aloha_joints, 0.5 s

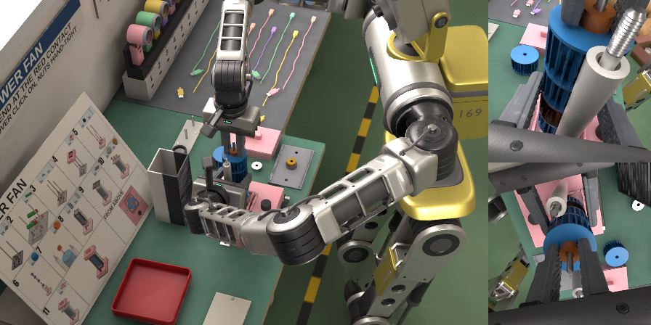R joints 98 14 -96 97 -83 85 14, 402 6 223, 0 0 -100, 93 -38 0, 19. L joints 85 32 -119 82 -9 54 -113, 405 12 141, -35 -84 -41, -92 39 0, 54. Torso joints 461. Base. Camera 413 1163 1459, -2 -67 -74, -100 7 -4
[1.479, 0.559, -2.075, 1.433, -0.155, 0.940, -1.971, 0.49, 1.714, 0.247, -1.679, 1.687, -1.444, 1.481, 0.244, 0.17, 0.461, 0.000, 0.000, 0.000]

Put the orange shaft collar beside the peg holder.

[1.453, 0.550, -2.079, 1.413, -0.164, 0.928, -1.985, 0.45, 1.744, 0.246, -1.651, 1.681, -1.410, 1.514, 0.240, 0.00, 0.461, 0.000, 0.000, 0.000]
